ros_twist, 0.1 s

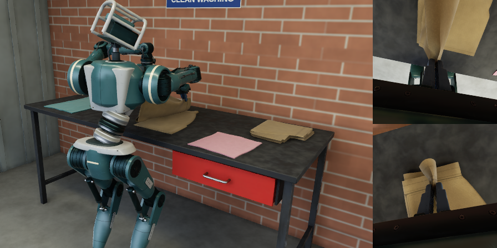R 685 -94 900, 48 -10 -87, -20 -98 0, 8. L 318 -8 1040, 0 0 -100, -20 -98 0, 4. Base. Camera -1317 -900 1377, 89 35 -29, 37 -93 3

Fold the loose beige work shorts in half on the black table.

right_twist: {linear: {x: 0.000, y: 0.000, z: 0.000}, angular: {x: 0.00, y: 0.00, z: 0.00}}
right_gripper: {position: 0.006}
left_twist: {linear: {x: 0.000, y: 0.000, z: 0.000}, angular: {x: 0.00, y: 0.00, z: 0.00}}
left_gripper: {position: 0.000}
cmd_vel: {linear: {x: -0.003, y: -0.011}, angular: {z: 0.01}}
